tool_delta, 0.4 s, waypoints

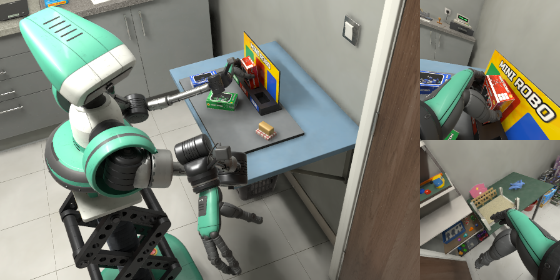R 12 771 500, 71 66 -24, -46 18 -87, 96, tips 15 -12 123, 21 106 124, 4 106 125, -13 107 122, -28 104 102. L 73 1043 1514, 81 45 37, 35 13 -93, 66, tips 15 -5 124, 21 -87 125, 4 -86 126, -13 -86 121, -28 -84 109. Base. Camera 1179, -6 69 73, 100 8 0

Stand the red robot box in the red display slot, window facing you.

R500500500 L495504498500499500486t500494500i500502500m500502499r500501500l500500500
